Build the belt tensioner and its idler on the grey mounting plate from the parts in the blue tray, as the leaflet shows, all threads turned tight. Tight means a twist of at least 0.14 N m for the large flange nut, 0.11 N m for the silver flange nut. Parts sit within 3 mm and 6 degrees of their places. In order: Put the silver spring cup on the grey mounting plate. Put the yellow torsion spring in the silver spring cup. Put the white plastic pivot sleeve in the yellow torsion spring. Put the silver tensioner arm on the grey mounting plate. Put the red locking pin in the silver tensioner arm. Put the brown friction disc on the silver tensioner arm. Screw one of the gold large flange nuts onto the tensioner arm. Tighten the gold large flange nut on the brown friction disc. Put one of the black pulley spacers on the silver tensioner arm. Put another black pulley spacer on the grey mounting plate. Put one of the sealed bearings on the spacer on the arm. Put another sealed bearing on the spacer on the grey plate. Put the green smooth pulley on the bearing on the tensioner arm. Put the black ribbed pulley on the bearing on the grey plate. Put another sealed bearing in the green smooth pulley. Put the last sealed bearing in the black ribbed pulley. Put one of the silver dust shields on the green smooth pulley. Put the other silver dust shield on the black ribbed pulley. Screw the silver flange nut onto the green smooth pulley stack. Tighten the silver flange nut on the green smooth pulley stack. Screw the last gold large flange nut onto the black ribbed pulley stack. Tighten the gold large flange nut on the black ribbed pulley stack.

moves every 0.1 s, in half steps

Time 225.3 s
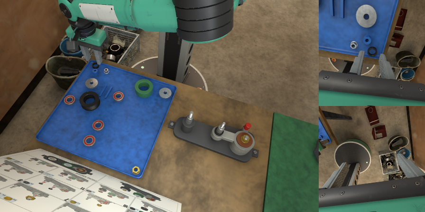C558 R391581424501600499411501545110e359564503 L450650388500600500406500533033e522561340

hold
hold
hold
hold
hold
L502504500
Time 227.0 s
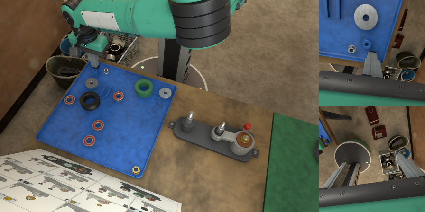C558 R391581424501600499411501545110e359564503 L450656387500600500406500533000e522565340

L522504493
L520504494
L515504497
L511504498
L506498499
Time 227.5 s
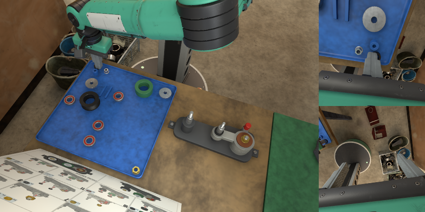C558 R391581424500600499411501545110e359564503 L453656386500600500406500533000e525564338

L506486499
L504474501500500500535
L504468501
L503476503
L502488502
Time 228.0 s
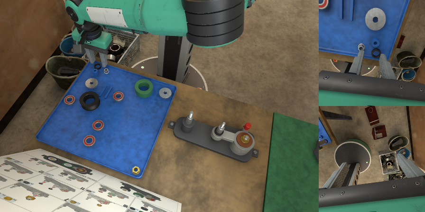C558 R391581424500600499411501545110e359564503 L454651386500600500406500533035e526561338

hold
hold
L502498500
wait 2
L498506502500500500497
L493516503
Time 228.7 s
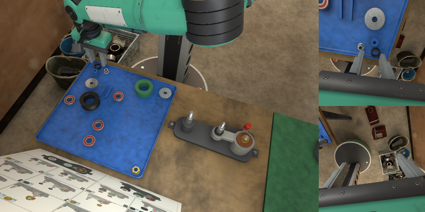C558 R391581424500600499411501545110e359564503 L453652386500600500406500533032e525562339

L491526504
L491528504
L495524503
L500516502
hold
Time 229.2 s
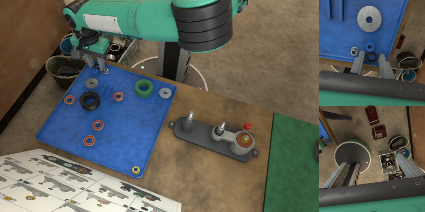C558 R391581424501600499411501545110e359564503 L451657386500600500406500533032e523566339

hold
L502498500500500500468
hold
hold
hold
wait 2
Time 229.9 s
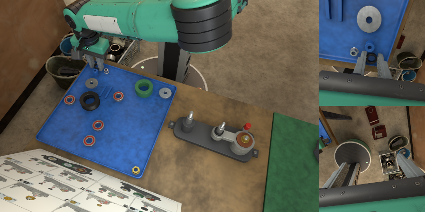C558 R391581424500600499411501545110e359564503 L451658386500600500406500533024e523566339

L504484501
L504468499e504478501
L514456493500498500500
L526452483500494500500
L549452464500490500500
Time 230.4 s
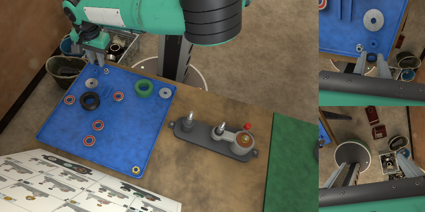C558 R391581424501600499411501545110e359564503 L454650385500600500405500531024e527560338

L571452446500486500500
L584456437500482500500
L586460435500480500500e607468479
L586462435498480498500
L586464435498480498500
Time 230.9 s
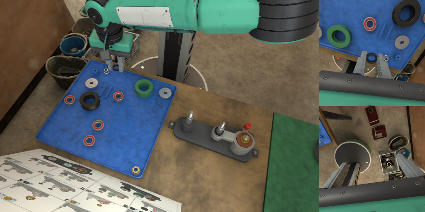C558 R391581424501600499410501545110e359564503 L474639368500600500401500516024e554552332

L589466434500478500500
L589468432500478500500e616486501
L589468432500478498500e608484510
L589470434500478498500
L589472434498478500500
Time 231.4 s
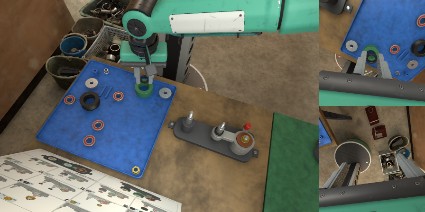C558 R391581424501600499410501545110e359564503 L497630351500600501400500496024e585549333

L589474432498478500500
L591478432500480498500e596506528
L589480432500480498500e590510530
L584486437498480500500e581516530
L576494445498482500500e565514529
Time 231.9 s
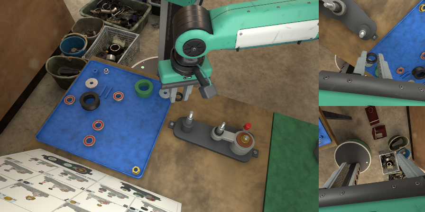C558 R391581424501600499411501545110e359564503 L520625333500600500403500477024e611552341

L554504461500482500500
L530510478500484498500
L512508492
L502502498
hold
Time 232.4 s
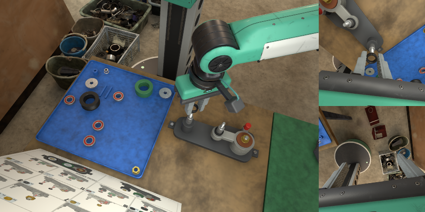C558 R391581424500600499411501545110e359564503 L528627327501600500406501467024e617554343

hold
hold
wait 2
L499500504
hold
hold
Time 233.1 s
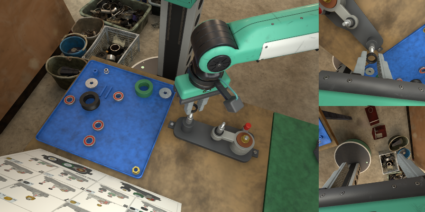C558 R391581424500600499411501545110e359564503 L527627327501600500406501467024e617554343

hold
L502506500500500502500
L502516500
L502530500
L502538502502500500500
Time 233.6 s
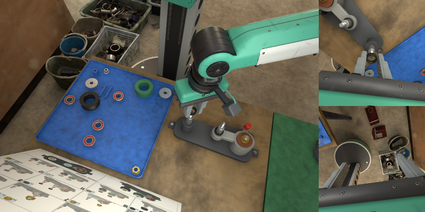C558 R391581424500600499411501545110e359564503 L527632327500600500406500467024e617555343

L502536502
L502530500
L502524500
L502522502
L502526502
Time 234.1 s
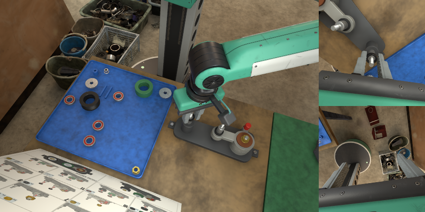C558 R391581424500600499411501545110e359564503 L527639327500600501406500467024e616559342

L502532502e491506494
L502528502
L500516502
L502506502
hold
hold
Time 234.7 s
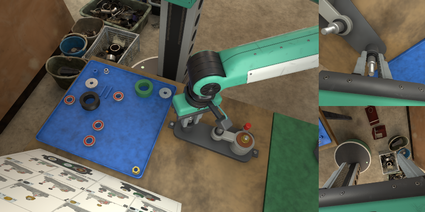C558 R391581424500600499411501545110e359564503 L527645327500600501406500467024e615560341

L502500502500500500510
hold
hold
hold
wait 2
L500482500
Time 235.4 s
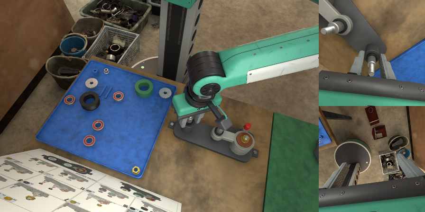C558 R391581424500600499411501545110e359564503 L527645327500600501406500467034e615560341

L500462500
L502436502
L499420504500500500511
L483426513500498500500
L460448524e463464490
